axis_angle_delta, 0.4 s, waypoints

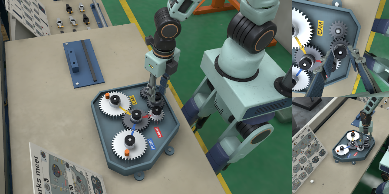R 299 -32 101, 0 0 -100, -91 -41 1, 40. Base. Camera 605 551 828, -27 -60 -75, -94 34 7

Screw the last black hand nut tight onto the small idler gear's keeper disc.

rotation: 0.31 -0.92 0.22 0.1; gripper: 1.8
